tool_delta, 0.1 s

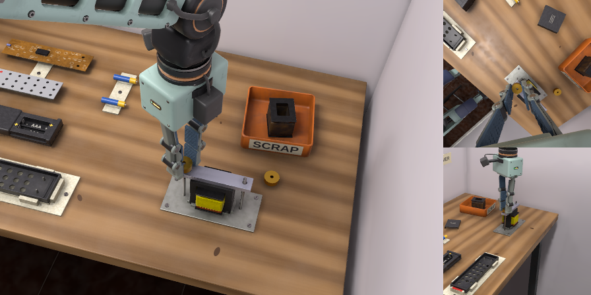R -20 626 460, 0 100 -1, 68 1 74, 22. Camera 727, 4 79 61, 100 -6 0

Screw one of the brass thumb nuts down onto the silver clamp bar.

R497500500500499555478
